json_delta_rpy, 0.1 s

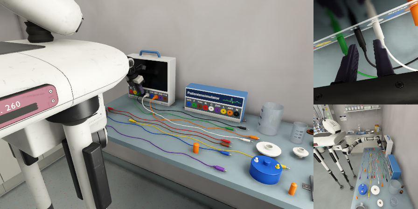R 855 235 83, 41 -6 -91, -16 -99 -1, 24. Base. Camera -103 -472 535, 77 47 -42, 51 -86 -2

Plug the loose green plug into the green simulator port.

{"arm": {"position": {"x": -1.6, "y": -22.3, "z": -0.7}, "rotation": {"roll": -0.3, "pitch": 0.2, "yaw": -3.4}}}
